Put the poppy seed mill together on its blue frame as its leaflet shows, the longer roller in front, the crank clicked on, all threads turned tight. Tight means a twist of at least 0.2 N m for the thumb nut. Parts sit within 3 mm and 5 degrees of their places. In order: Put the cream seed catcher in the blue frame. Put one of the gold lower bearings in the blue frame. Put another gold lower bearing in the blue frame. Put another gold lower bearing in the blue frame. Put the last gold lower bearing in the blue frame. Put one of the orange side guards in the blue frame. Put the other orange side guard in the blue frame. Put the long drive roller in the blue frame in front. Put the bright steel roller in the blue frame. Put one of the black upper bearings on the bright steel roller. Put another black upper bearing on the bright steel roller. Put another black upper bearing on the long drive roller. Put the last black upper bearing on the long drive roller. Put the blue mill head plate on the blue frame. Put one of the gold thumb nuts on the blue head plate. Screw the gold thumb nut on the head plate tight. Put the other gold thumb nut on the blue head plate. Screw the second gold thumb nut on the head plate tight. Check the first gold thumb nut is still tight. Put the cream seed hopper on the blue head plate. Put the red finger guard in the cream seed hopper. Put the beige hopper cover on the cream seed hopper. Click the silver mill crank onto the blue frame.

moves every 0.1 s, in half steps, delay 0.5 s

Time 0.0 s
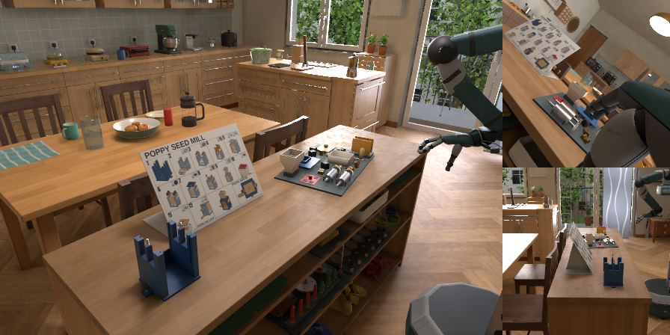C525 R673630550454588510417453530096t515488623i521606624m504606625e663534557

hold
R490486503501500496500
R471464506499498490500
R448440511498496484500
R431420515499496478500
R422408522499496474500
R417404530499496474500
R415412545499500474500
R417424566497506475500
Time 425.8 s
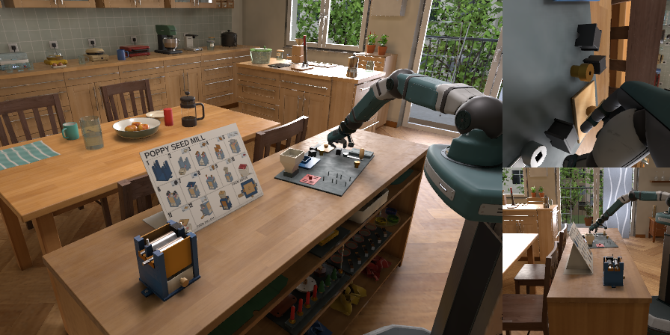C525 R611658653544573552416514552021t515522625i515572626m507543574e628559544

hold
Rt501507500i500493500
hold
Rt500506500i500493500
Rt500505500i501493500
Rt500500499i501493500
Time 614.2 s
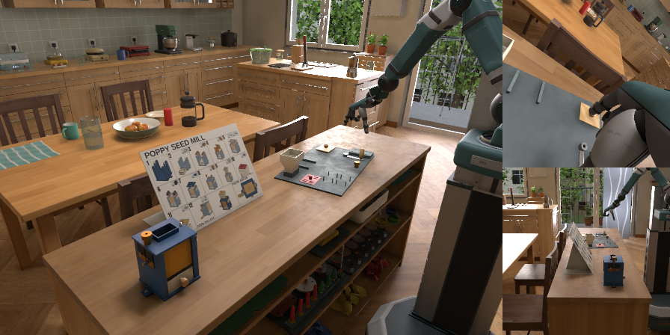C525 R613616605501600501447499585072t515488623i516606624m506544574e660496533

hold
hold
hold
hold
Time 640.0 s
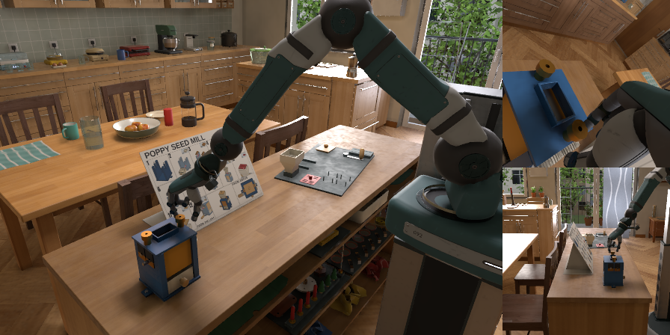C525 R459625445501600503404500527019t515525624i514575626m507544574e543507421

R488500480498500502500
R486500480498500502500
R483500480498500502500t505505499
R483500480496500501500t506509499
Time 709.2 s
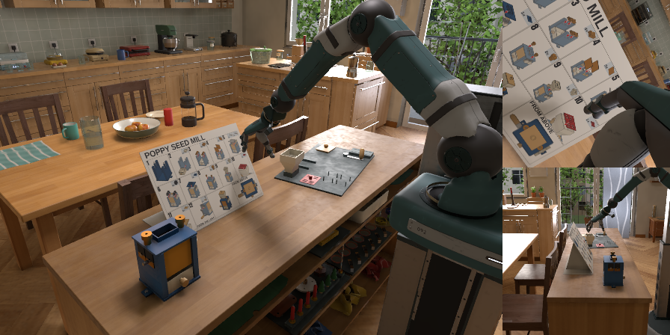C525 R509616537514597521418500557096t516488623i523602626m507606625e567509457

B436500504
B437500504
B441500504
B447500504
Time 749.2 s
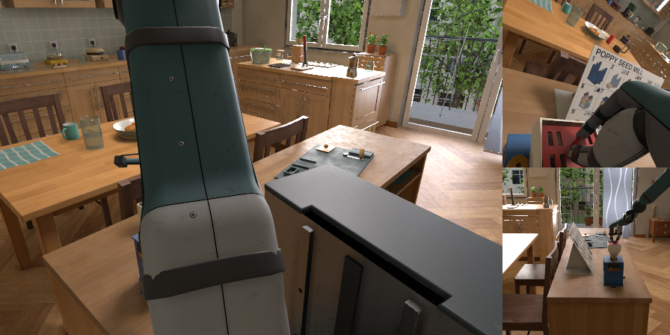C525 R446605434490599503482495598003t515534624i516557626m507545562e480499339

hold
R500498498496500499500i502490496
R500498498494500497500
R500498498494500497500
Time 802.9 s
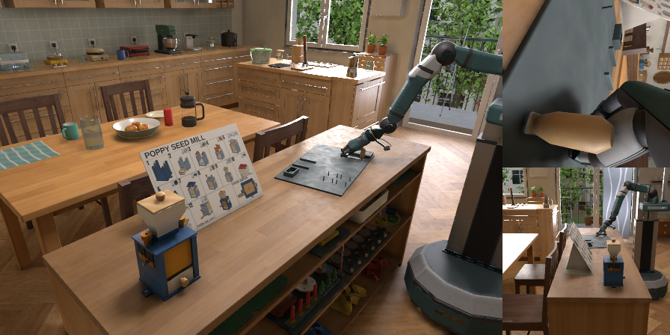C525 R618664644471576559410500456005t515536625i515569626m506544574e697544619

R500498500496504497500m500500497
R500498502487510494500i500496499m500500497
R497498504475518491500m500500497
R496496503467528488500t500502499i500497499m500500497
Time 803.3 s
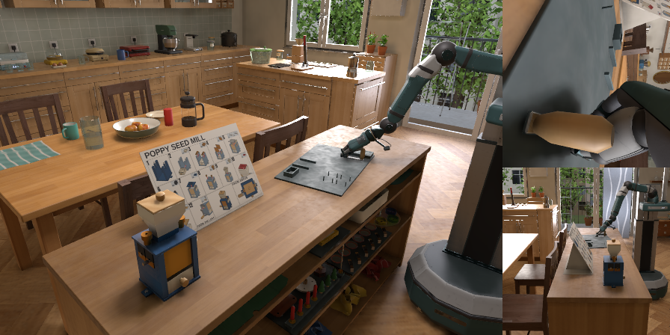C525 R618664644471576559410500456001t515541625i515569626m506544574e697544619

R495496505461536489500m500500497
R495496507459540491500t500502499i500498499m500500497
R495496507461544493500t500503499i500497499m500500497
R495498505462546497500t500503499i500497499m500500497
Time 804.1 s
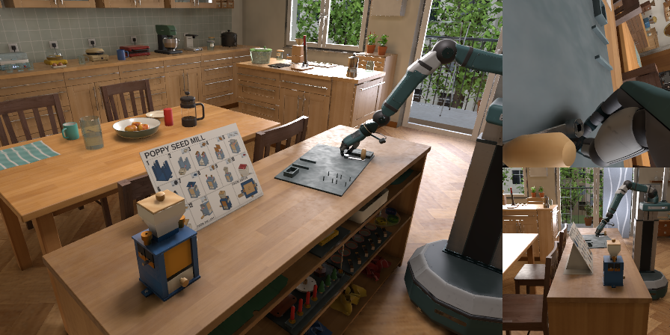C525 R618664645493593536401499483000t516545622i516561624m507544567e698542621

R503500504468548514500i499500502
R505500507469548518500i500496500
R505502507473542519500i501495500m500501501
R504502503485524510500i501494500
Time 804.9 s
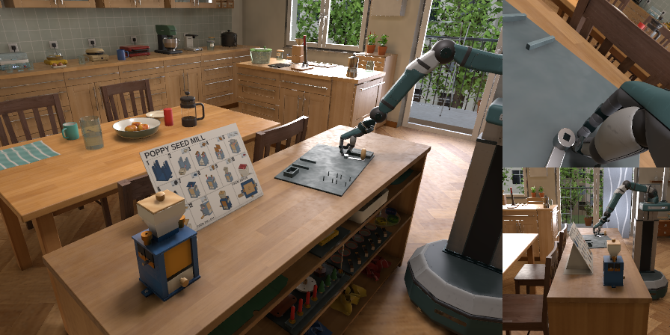C525 R618664645490598485416499554000t515543624i516560626m506543574e699542624

R500472500t501511497i502489496
R500444500t501512496i502489496m500500497
R504422497506494501500i502488495m500500497
R507412493512486504500m500500497
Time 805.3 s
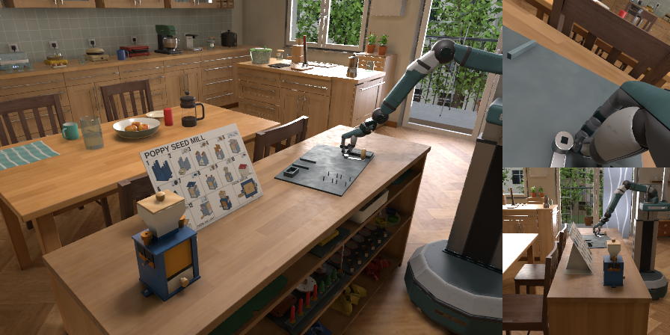C525 R618664646483596479422500562000t515542624i516555626m506544574e699542625

R514436488525474507500m500500497
R521472481539462511500m500500497
R523492477547458514500m500500497
R523498477551460515500t501504498i500495498m500500497
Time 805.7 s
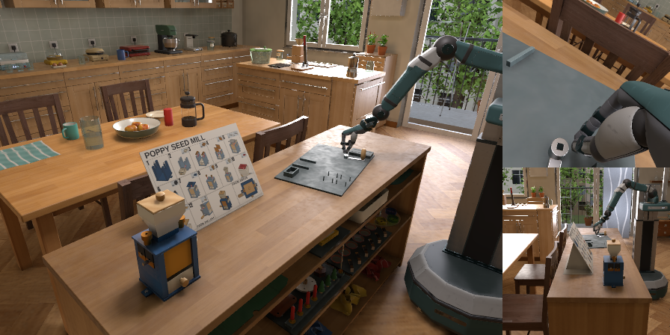C525 R618658646483596479422499563000t515544624i517554626m506544571e701537624

R525498477551462513500t501502499i500497499
R525498477553464513500i500497499m500501500
R525500477553466513500t500502499i500497499m500500502
R525502477553470513500
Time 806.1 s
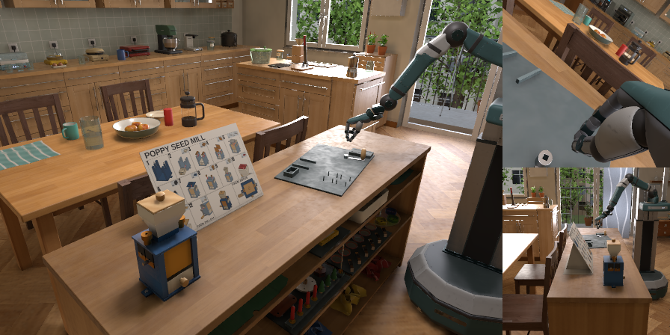C525 R621644644480598494412484545000t515544624i517553625m506544568e705525622

R520502483545478512500
R516502488533484508500m500500501
R507502493518492504500i501498499
Rm500500501
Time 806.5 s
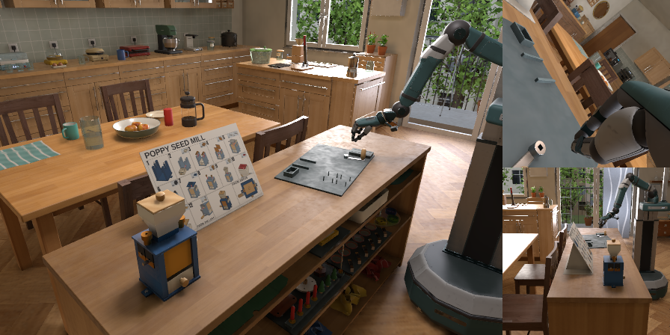C525 R626643640467591524407464508000t515543624i517554626m506544565e705524619

hold
R500500500500500500500
hold
Rt500497500i500504501m500499503
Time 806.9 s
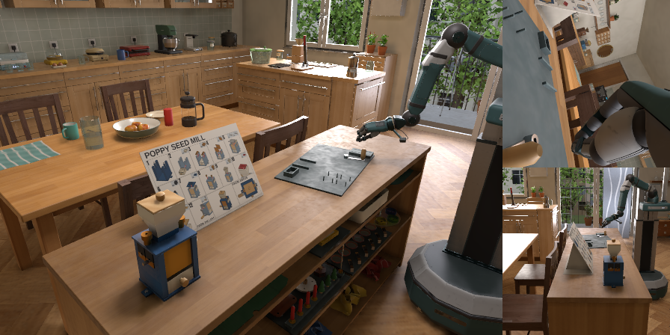C525 R630643637454576546411459478000t515542624i516554625m506544567e703527617

Rt500481503i500517503m499498517
Rt499466503i503538502m498519545
Rt501459501i504537500m499552552
Rt501462496i506530496m501555534
Ri505518496m502537511
Rm502518500
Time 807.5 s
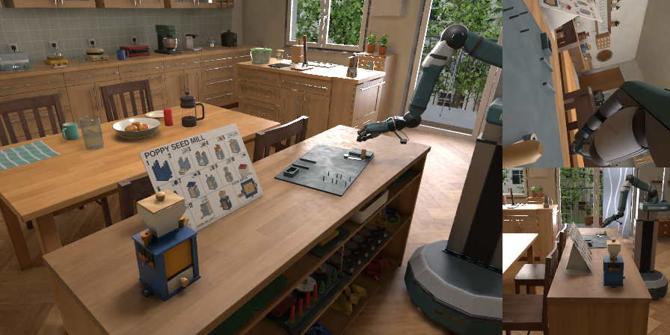C525 R630643637453575547412459476000t515542624i517555626m506544569e703528617

Ri501504499m501511500
hold
hold
hold
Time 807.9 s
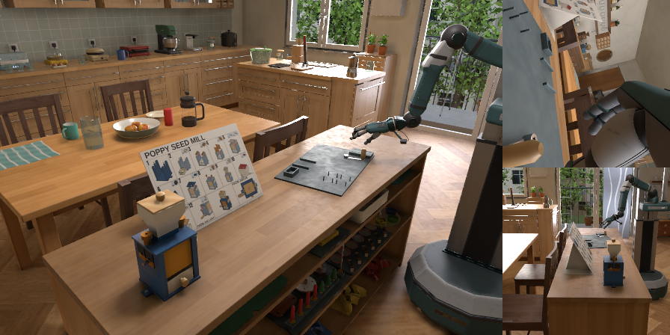C525 R630643637453575547412459476077t515499626i521597627m505586625e703528617

Rt500515502i500490502m500491500
Rt500518502i500488501m500488500
Rt500516501i500487500m500489500
Rt500511500i500490500m500488500
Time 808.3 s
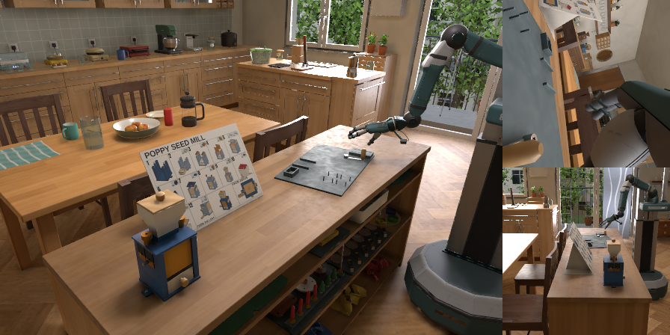C525 R630643637453575547412459476096t515488623i524606624m507606625e703528617

Rt500512500i500488500m500488500
Rt500513500i500488500m500488500
Rt500505500i500489500m500488500
Rt500502500i500495500m500495500
Rt500502500i500496500m500495500
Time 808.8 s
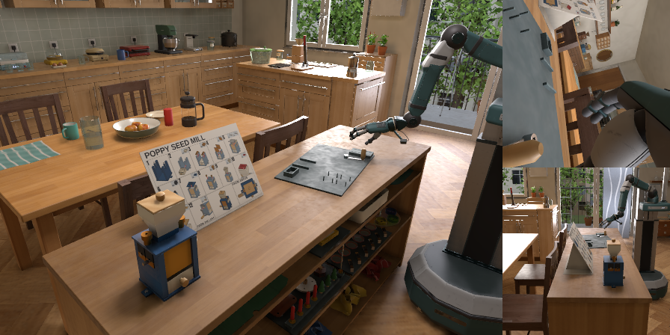C525 R630643637453575547412459476075t515504625i524593625m507595625e703528617

hold
Rt500506499i500495499m500495499
Rt500501500i500499500m500499500
hold
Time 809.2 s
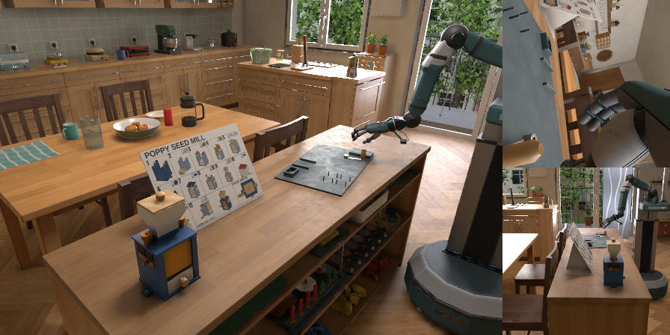C525 R630643637453575547412459476048t515517625i524579626m507580626e703528617

Rt500499500
hold
hold
R502526500
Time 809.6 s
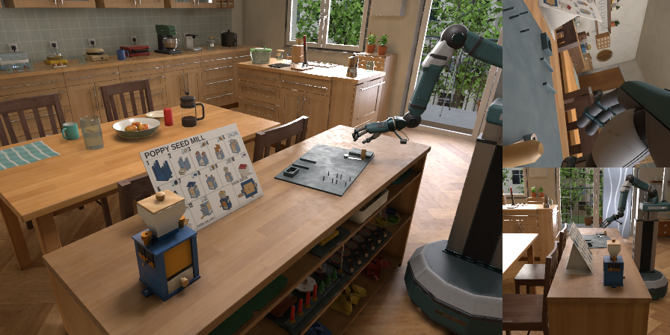C525 R630643637453575547412459476038t515520624i524573625m507574625e703528617

R502550500
R500558500
R500556500
R500544498
R500534498
R501528494498500500500
R499524490496500499500
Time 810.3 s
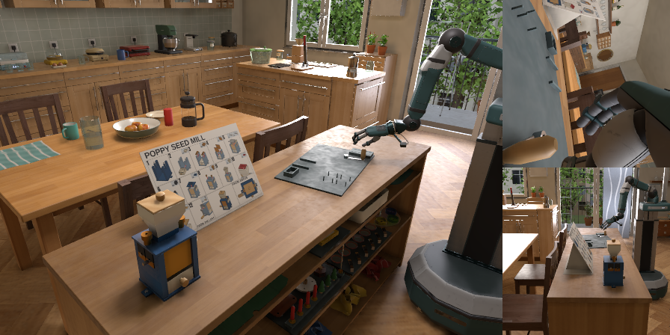C525 R630648637453575547412459476040t515519624i524574626m507574626e701533618

R496514481488500496500
R493502473482502496500
R490498470478504495500
R487500474478506495500
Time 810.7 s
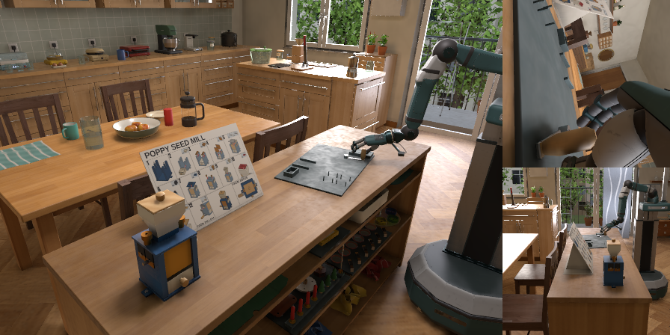C525 R630658637453575547412459476040t515519624i524574626m507574626e697542618

R483500478478506497500t504499501
R479500477478506497500
R477500477478506499500t506499501
R475500479478508499500t507500501
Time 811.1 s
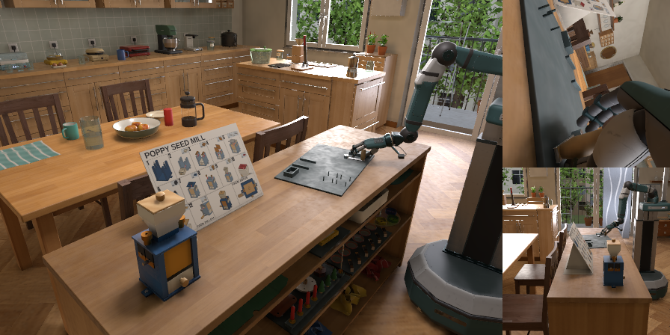C525 R630661633455579541411459480040t513520624i524574626m507574626e697543617

R470502482478508499500t508500500
R466502485478508501500t508500500
R463504487480510501500
R461504491479510503500
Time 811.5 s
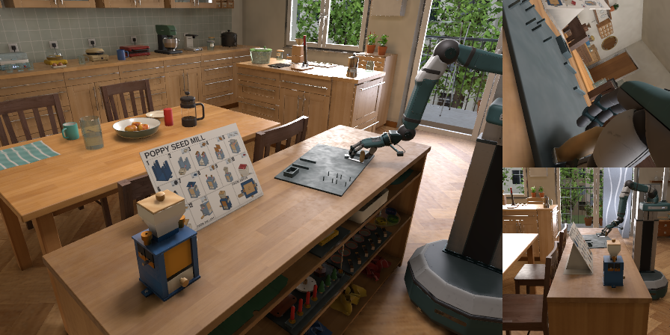C525 R626661628459586530409460490041t511519624i524574626m507574626e697541614

R460504497479510503500t505501500
R460504501481510504500
R463502505481512506500
R469496506483510506500t501501500
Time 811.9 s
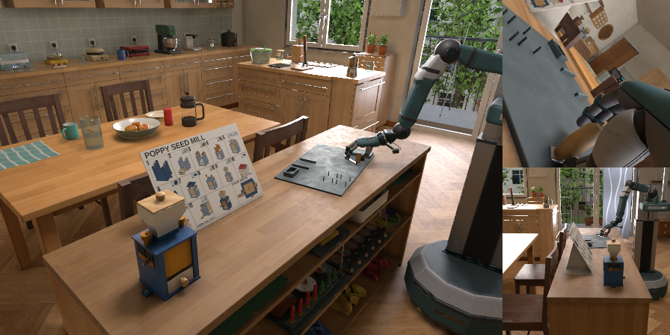C525 R620661624461590518409460502041t515519624i524574626m507574626e696541612

R483474506490506503500
R501448504t498501500
R511428509500500498500t498501500
R513426522503502490500t497500500
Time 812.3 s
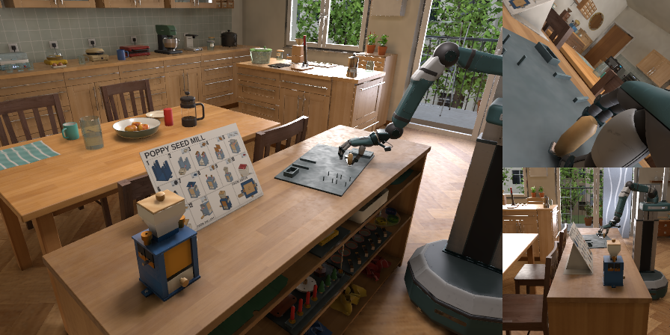C525 R612661622460592507410460515041t518519624i524574626m507574626e695544612

R522460549503502474500t497500500
R533498573505504462500
R529512568502504466500
R524510551501502474500
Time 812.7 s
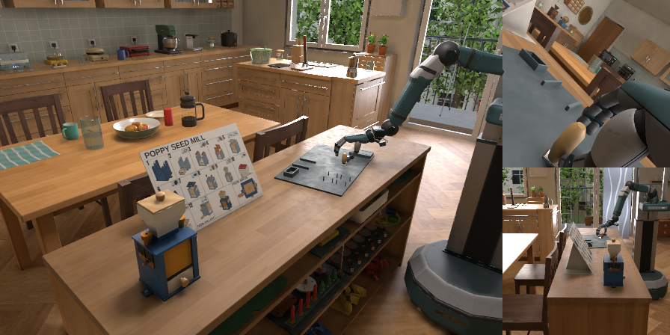C525 R608655623459591501412460524040t519519624i524574626m507574626e696541612

R512504530502500486500
hold
R500500502500500498500
hold
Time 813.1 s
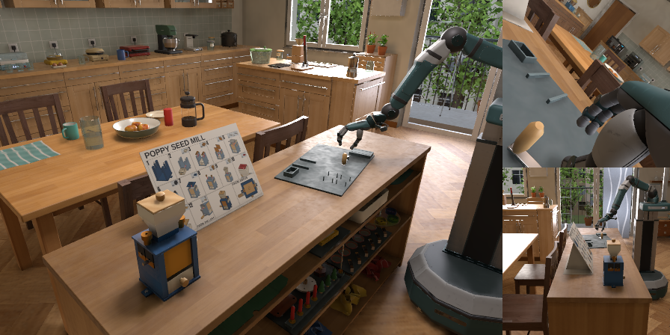C525 R614647633475597505406474524040t516520624i524574626m507574626e701529616

hold
R499524490502496500500
R499548480506492499500
R498556482504492499500
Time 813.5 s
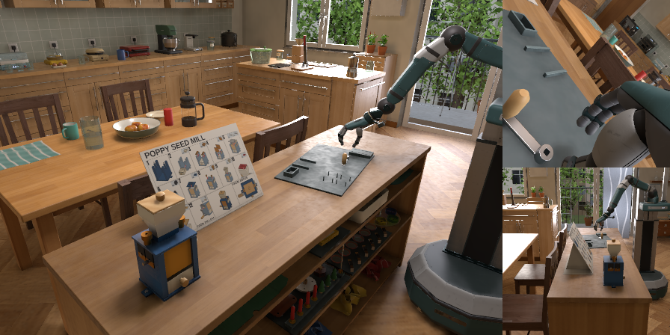C525 R618649640487599505404486525040t515520624i524574626m507574626e703529619

R500552488502494500500
R501542494
R500530498
R500516500500500500500
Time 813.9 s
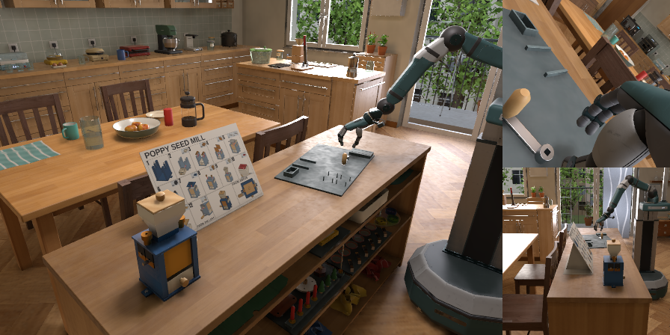C525 R618650639487599506404486524040t515520624i524574626m507574626e702530619

hold
hold
R500506500t500504500i500494500m500494500
hold
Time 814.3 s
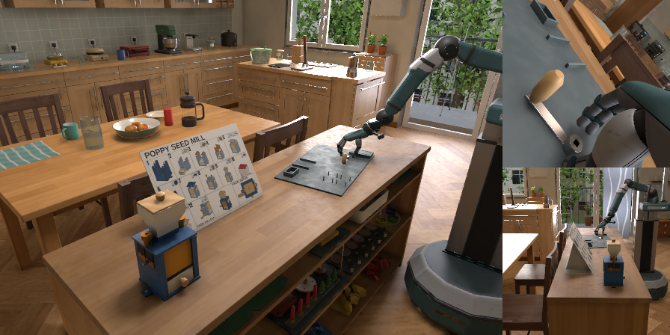C525 R617662636487599508403486519040t515520624i524574626m507574626e698539618

Rt500505500i500494500m500494500
Rt500505500i500494500m500494500
Rt500505500i500494500m500494500
Rt500506500i500494500m500494500
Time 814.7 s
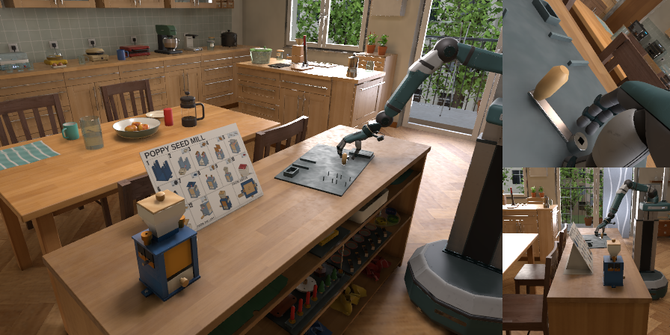C525 R617663636488599508403486519040t515520624i524574626m507574626e698540619

Rt500507500i500494500m500494500
Rt500508500i500494500m500499500
Rt500509499i500494499
Rt500510499i500493499
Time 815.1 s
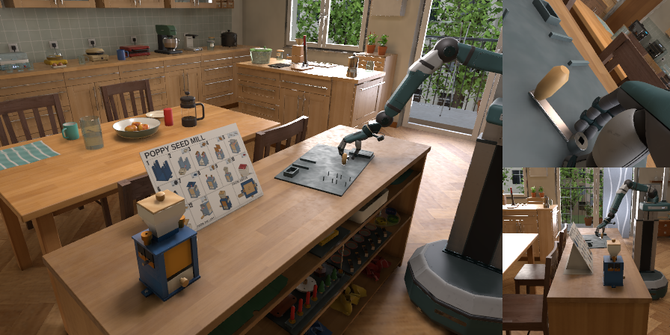C525 R617663636488599508403487519030t515521625i524566626m507566626e698540619

Rt500511499i500499500
Rt501509499i499499500m500497499
Rt502518495i498494497m499493497
Rt503526491i498489495m499489495
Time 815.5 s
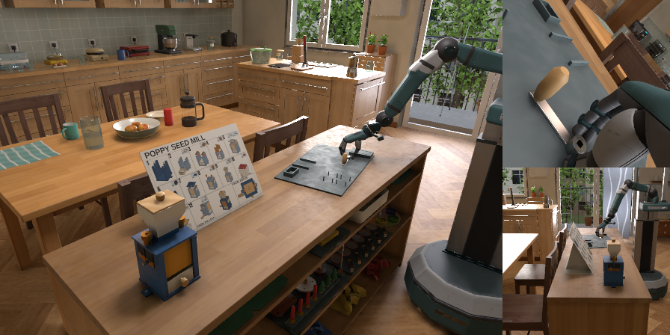C525 R618663636488599508403487519023t515522626i524559626m507561626e698540618

R498492502t503527490i497487494m499490495
R498466500t503526491i497486495m500490496
R500432500t503521493i497487495m500491496
R502404500t502517495i498489496m500493497
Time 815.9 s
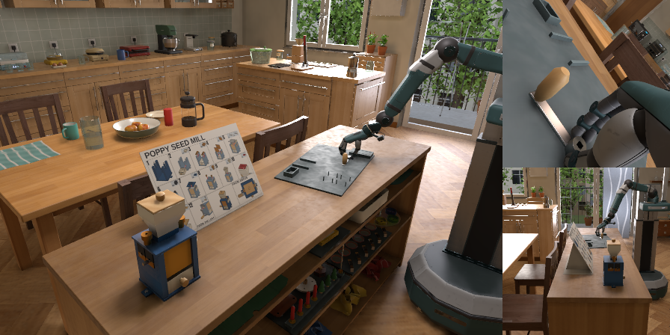C525 R618663636488599508403487519018t515525626i524557626m507560625e698540618

R500384500t503520494i497488495m499492497
R500372500t503522493i497487495m499491496
R500366498t504525492i497486494m499489496
R500364498
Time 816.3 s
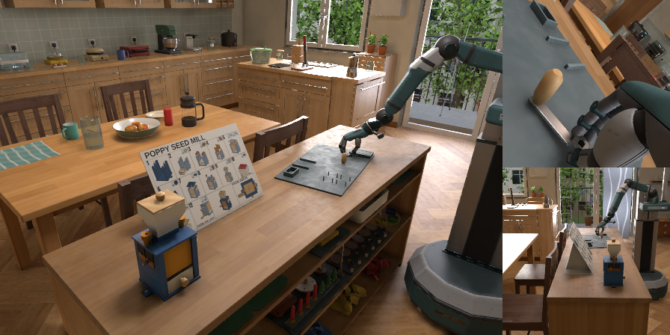C525 R617658636488599508403486519013t514529624i524557626m506559624e699538618

R500362500
R500362500m500490495
R500362500500500500500
R500364502
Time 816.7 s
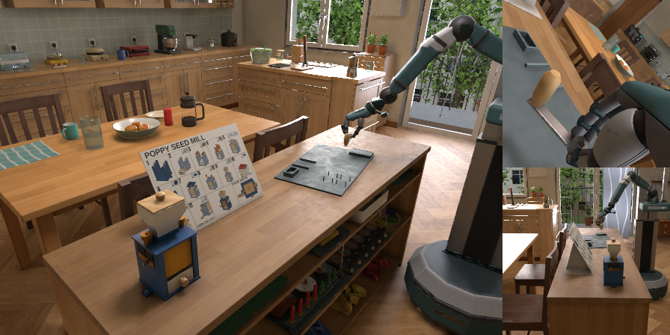C525 R617632637487599508403486519014t514529624i524556626m506558624e707520616

R506366513504498501500
R518372531512496504500
R531392555519494507500
R546420579527494508500
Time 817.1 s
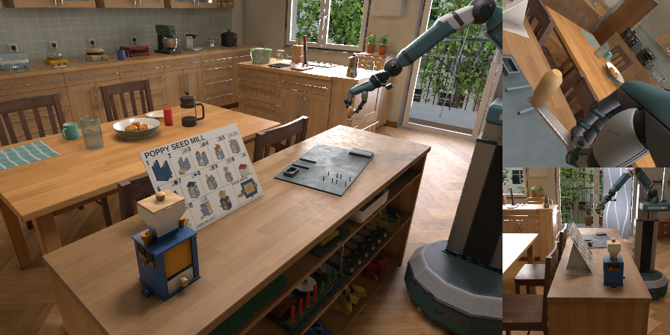C525 R617602637487599508403486519013t515529625i525556625m506558624e720503613

R558450598535494509500
R562480611543494510500
R564498615546494506500
R566504615548498504500
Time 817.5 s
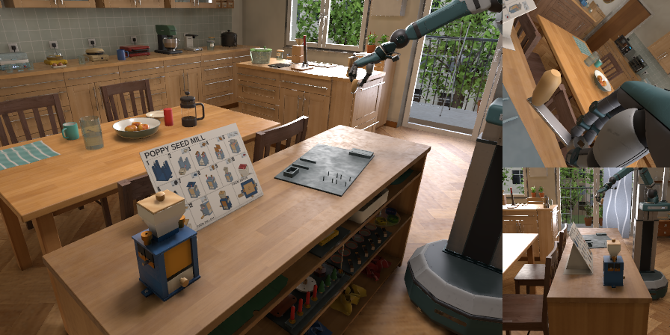C525 R620574642484598514403482516013t515529625i525556625m507558624e733493611

R565504617548500502500
R565506619549502498500
R565508619551504497500
R565508619551506495500
